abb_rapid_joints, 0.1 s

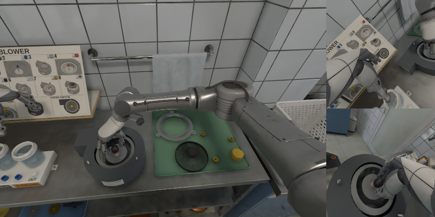R joints 75 19 -77 92 98 -55 -41, 509 163 101, 1 -1 -100, -49 87 -1, 35, tips 14 25 134, 26 76 136, 7 77 136, -11 44 71. L joints 32 107 -40 129 82 -38 26, 532 440 278, 1 0 -100, -94 34 0, 104, tips 9 10 133, 25 -112 135, 6 -113 135, -11 -113 131. Torso joints 750. Base. Camera 137 -4 663, 72 -7 -69, -9 -100 0
T_ROB_R: MoveAbsJ [74.9,19.1,-77.1,92.2,98.5,-55.4,-40.7], vmax, fine, tool0;
T_ROB_R: g_MoveTo 35.4;
T_ROB_R: Set_thumb [14.3,24.8,134.2];
T_ROB_R: Set_index [25.8,76.0,135.9];
T_ROB_R: Set_middle [6.7,76.8,135.7];
T_ROB_R: Set_ring [-10.8,43.6,70.6];
T_ROB_L: MoveAbsJ [32.3,106.5,-40.4,128.5,81.8,-38.4,26.2], vmax, fine, tool0;
T_ROB_L: g_MoveTo 103.7;
T_ROB_L: Set_thumb [8.8,10.0,133.1];
T_ROB_L: Set_index [24.9,-112.4,134.9];
T_ROB_L: Set_middle [6.5,-112.6,135.3];
T_ROB_L: Set_ring [-11.3,-113.2,131.3];
Set_torso [749.5];
Set_base [0.0,0.0,0.0];

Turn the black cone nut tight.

T_ROB_R: MoveAbsJ [76.5,11.2,-72.9,77.7,110.1,-74.3,-72.0], vmax, fine, tool0;
T_ROB_R: g_MoveTo 33.1;
T_ROB_R: Set_thumb [14.9,26.8,134.2];
T_ROB_R: Set_index [25.8,72.9,136.0];
T_ROB_R: Set_middle [6.6,74.2,135.7];
T_ROB_R: Set_ring [-10.8,43.6,71.5];
T_ROB_L: MoveAbsJ [32.3,106.6,-40.4,128.5,81.9,-38.2,26.1], vmax, fine, tool0;
Set_base [0.0,-0.1,0.0];
